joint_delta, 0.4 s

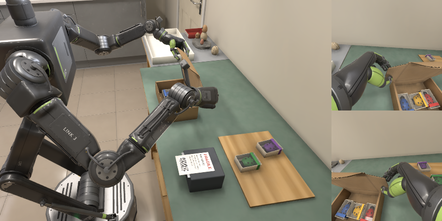R joints 42 34 -33 97 55 -54 58, 591 -104 1005, 10 74 -66, 99 -12 2, 20, tips 15 29 124, 24 64 126, 6 64 126, -10 40 66, -21 39 60. L joints 33 42 -17 95 67 -58 41, 586 225 1006, 14 -73 -67, -99 -15 -4, 22, tips 15 -28 124, 24 -66 125, 6 -64 125, -10 -40 66, -21 -39 60. Torso joints 448. Base. Camera 323 -775 1516, 14 76 -64, 98 -18 0

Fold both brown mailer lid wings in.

R495484491493478509506483t500507500i500489500m500490500r500500500l500500501 L495486490500480512507489t500496500i500506500m500507500r500500500l500500500
